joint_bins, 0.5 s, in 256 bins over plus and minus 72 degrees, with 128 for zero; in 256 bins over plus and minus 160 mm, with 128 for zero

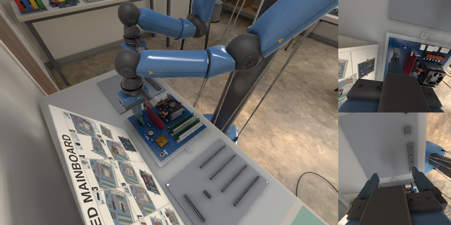R joints 11 -1 114 0 -112 79, 411 -279 126, 0 0 -100, -100 0 0, 94. L joints -33 31 61 2 -91 -57, 534 -85 88, 0 -4 -100, -100 0 0, 0. Torso joints 786. Base. Camera 675 271 556, -40 -47 -78, -78 62 3

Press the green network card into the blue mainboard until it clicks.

128 128 128 128 128 128 254 128 128 125 128 130 128 0 128 128 128 128
